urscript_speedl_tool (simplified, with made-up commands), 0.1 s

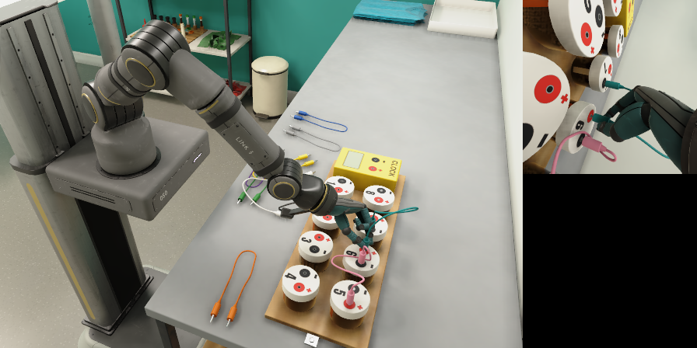R 205 629 553, 46 67 -59, 79 -1 61, 0, tips 15 30 104, 13 48 105, 5 38 53. Base. Camera 730, -1 63 78, 100 1 0

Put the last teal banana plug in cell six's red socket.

speedl(in_tool([0.003, -0.004, 0.002, 0.00, 0.00, 0.00]), a=5)
rq_move(255)
set_thumb([0.000, 0.000, 0.000])
set_index([0.000, 0.000, 0.000])
set_middle([0.000, 0.000, 0.000])
set_base([0.000, 0.000, 0.00])
